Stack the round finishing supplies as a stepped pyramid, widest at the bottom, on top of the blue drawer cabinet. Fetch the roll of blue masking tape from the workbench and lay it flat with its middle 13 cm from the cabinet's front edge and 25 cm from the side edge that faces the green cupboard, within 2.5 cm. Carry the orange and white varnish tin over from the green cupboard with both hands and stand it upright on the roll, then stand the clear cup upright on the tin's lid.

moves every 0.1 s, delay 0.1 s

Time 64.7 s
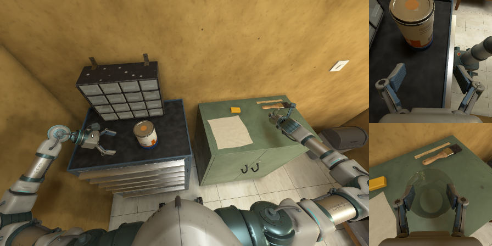C554 R633668386526557577595500468066e634617267 L407655333569571518525500403096e354637247 E492554

R446487492500491500500
R446486492500491500500
R445486491500491500500
R445486491500491500500
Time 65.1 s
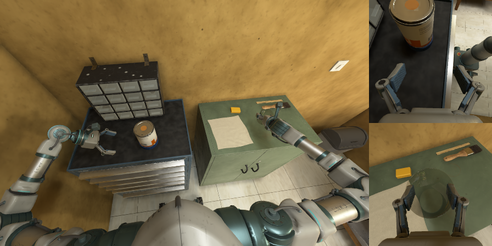C554 R610663382517557580598499480066e634617267 L407655333569571518525500403096e354637247 E492554

R445486491500491500500
R446486491500491500500
R447487492500491500500
R447487491500491500500e494506520
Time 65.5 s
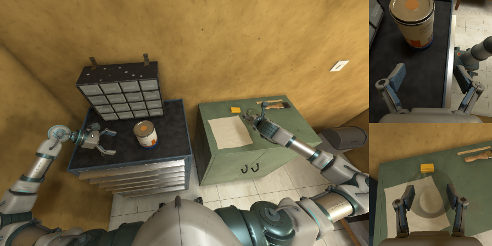C554 R586658379506558582600499493066e633619273 L407655333569571518525500403096e354637247 E492554

R447487491500491501500e492505522
R447487492500492501500e491506525
R447488491500492500500
R447487491500491500500
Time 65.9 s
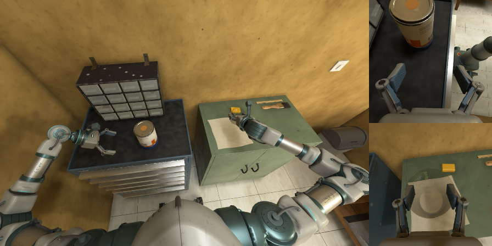C554 R563652376496558582600499506066e629622283 L407655333569571518525500403096e354637247 E492554

R448487491500491500500
R448487491500491500500
R447487491501491500500
R447487491500492500500e475504536
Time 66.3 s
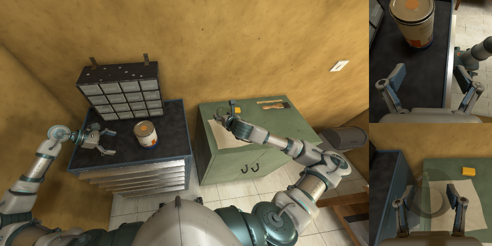C554 R540647372485557580598499519066e621626297 L407655333569571518525500403096e354637247 E492554

R448487491500492500500
R448487491500491500500
R448487491500491501500
R449487491500491501500
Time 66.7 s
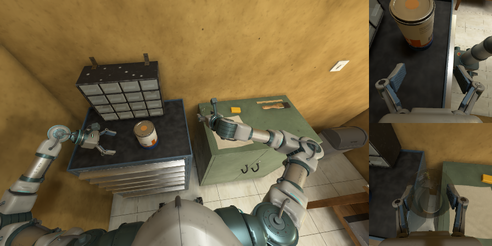C554 R517642369475558578595499531066e608627312 L407655333569571518525500403096e354637247 E492554

R448487490500491500500e461496530
R448487490501492500500
R449488491501492500500
R449488491500491501500
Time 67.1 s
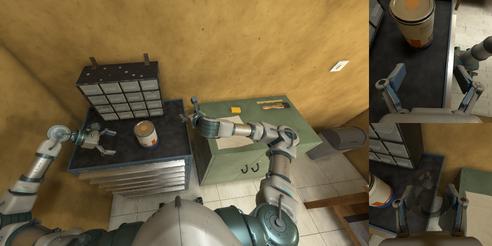C554 R494638365466558574590499543066e590625324 L408655333569571518525500403096e354637247 E492554

R449489490500491501500e459496518
R450492490500491501500e459496515
R451495490500492500500e459497513
R452498490501492500500e459499510
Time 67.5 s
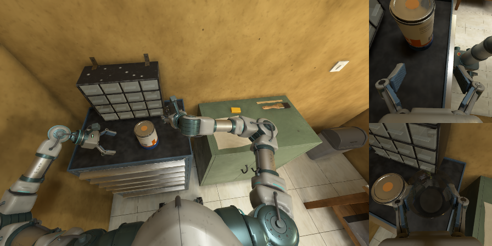C554 R472635362457558569584499554066e572624331 L408655333569570518525500403096e355637247 E492554

R453500490501492501500e460501507
R453502490500492501500e462502505
R453503489500492501500e462502503
R456504490500492501500
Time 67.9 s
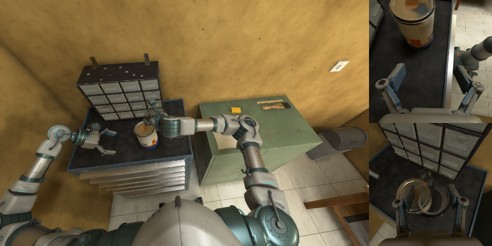C554 R450636357449558564577499563066e555623333 L408655333569570518525500403096e355637247 E492554

R468509492500494501500
R482514495501496501500
R494510498
R500503499
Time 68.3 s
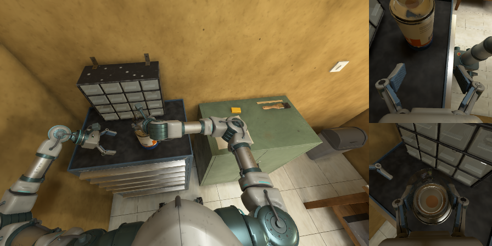C554 R440641355444557560573499568066e548627333 L408655333569570518525500403096e356637247 E492554

hold
hold
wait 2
R503498499
R504498500
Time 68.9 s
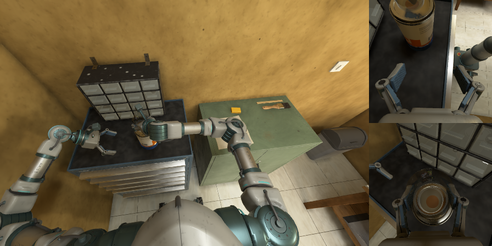C554 R440641355444557560573499568066e548627333 L408655333569570518525500403096e355637247 E492554

hold
hold
R501499498
hold
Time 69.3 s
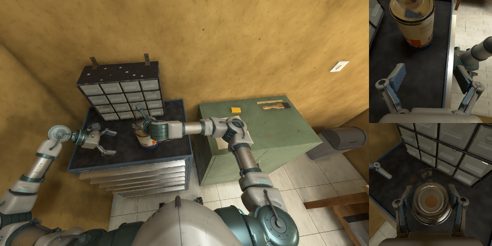C554 R441641356444557560573499568066e549627333 L408655333569570518525500403096e355637247 E492554

R501499499
R501501500499500500500
R501502500
R501502499
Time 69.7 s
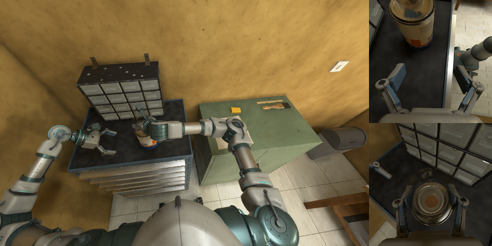C554 R440642356444558560573500568066e548627333 L408655333569570518525500403096e355637247 E492554

R501502499
hold
hold
R501499499500500500530
hold
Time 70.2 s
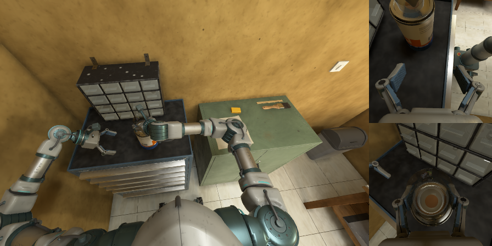C554 R440643356444558560573500568066e548628333 L408655333569570518525500403096e355637247 E492554

R502499498
hold
hold
hold
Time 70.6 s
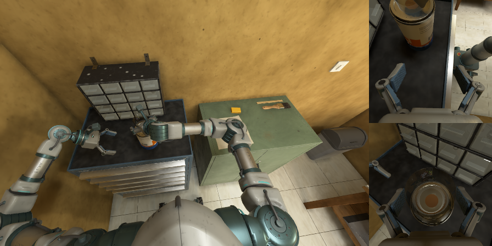C554 R440643356444558560573500568096e549628333 L408655333569570518525500403096e355637247 E492554

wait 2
R505496496
R512492488
R518488480
R521486478
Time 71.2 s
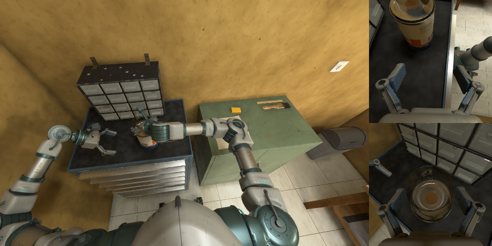C554 R444641352444558560573500568096e552627333 L408655333569570518525500403096e355637247 E492554

R525486478
R532487478e521492500
R540487477e529491499
R546487478
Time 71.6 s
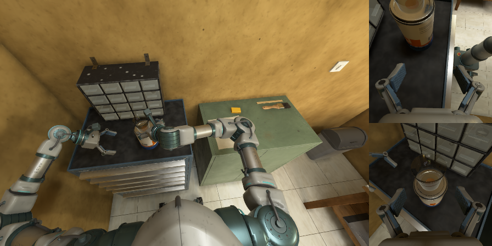C554 R455636343444557560573500568096e562624333 L408655333569570518525500403096e355637247 E492554

R550488477
R550488478
R543490481
R523495489
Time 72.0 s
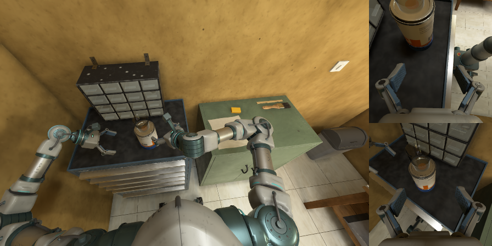C554 R475631334444557560573500568096e578622329 L408655333569570518525500403096e355637247 E492554

R507498497 L500499499
R500499500
hold
hold
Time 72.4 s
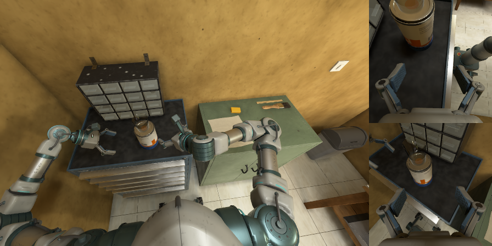C554 R478630332444558560573500568096e579622329 L408655333569570518525500403096e355637247 E492554

hold
hold
hold
hold
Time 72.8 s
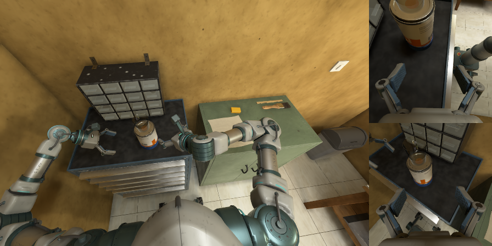C554 R478630332444558560573500568096e579622329 L408655333569570518525500403096e355637247 E492554

hold
hold
hold
hold
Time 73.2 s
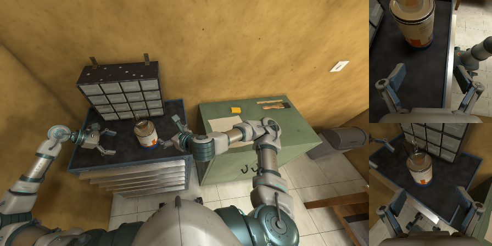C554 R479630332444558560573500568096e579622329 L408655333569570518525500403096e355637247 E492554

done
